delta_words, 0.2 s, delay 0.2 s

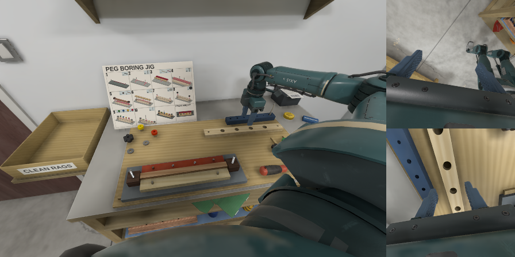R 243 412 528, 0 100 0, 13 0 -99, 56. L -558 217 -189, 0 100 0, 81 0 59, 110. Base. Head -36 42. Camera 506, 0 67 74, 100 0 0

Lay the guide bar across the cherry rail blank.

R down 12 away 1 tipaway 0 L right 0 B500500500
